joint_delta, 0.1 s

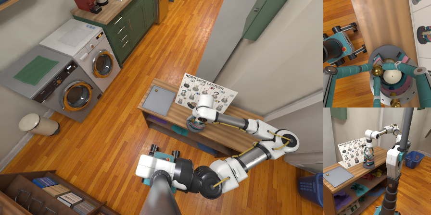R joints 104 54 -94 141 99 -88 143, 398 -152 148, 0 0 -100, 56 -83 0, 24, tips 0 -18 199, 16 10 200, -16 9 200. Torso joints 369. Base. Camera 59 6 1012, 40 11 -91, 25 -97 0

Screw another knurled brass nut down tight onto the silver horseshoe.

R485503518502498491159503t500498500i501501500m499501500
